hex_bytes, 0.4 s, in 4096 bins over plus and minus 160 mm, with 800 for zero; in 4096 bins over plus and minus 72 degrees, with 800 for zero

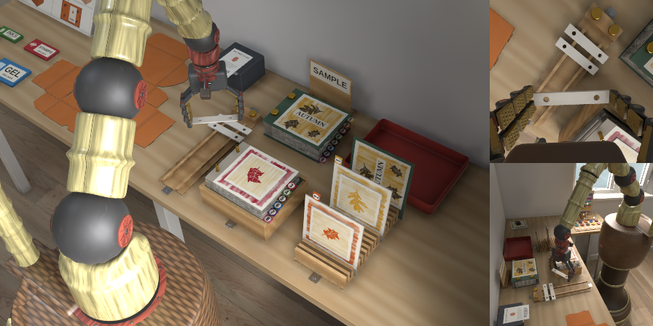R -169 1168 1196, 0 100 1, 100 0 3, 119. Base. Camera 2075, -6 75 66, 100 8 0

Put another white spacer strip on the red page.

69C8367257F77FE62A2BC800800800
